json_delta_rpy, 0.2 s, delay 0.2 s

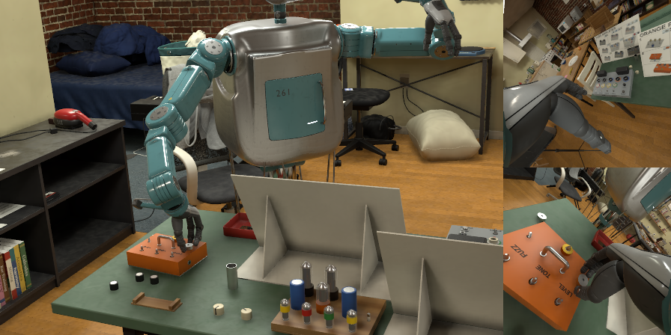R 387 -469 63, 0 0 -100, -63 78 0, 29, tips 16 25 124, 24 69 126, 6 69 125. L 415 315 492, 0 0 -100, -100 0 0, 96, tips 15 12 123, 21 -106 124, 4 -106 125. Base. Camera 1996 -953 807, -88 37 -31, 41 91 -6

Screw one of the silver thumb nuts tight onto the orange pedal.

{}
